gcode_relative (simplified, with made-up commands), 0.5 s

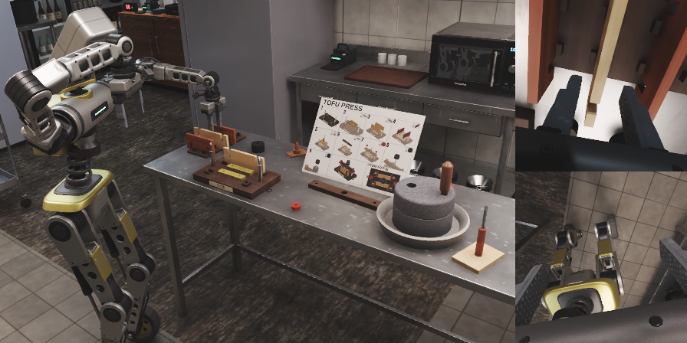R 302 -157 1260, 0 0 -100, 0 -100 0, 110. L 345 517 961, 0 0 -100, 47 88 0, 38. Base. Camera 961 -1462 1760, -19 87 -45, 98 19 -6

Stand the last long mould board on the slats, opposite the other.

T2 G91 G1 X-3.9 Y1.8 Z-32.4
